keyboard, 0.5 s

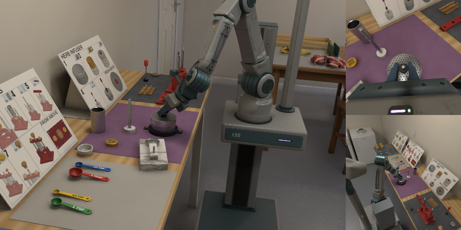R -13 571 1377, -53 73 43, 63 1 77, 25. Base. Camera 651, 2 39 92, 100 -4 0

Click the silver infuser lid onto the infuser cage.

> r15 x25
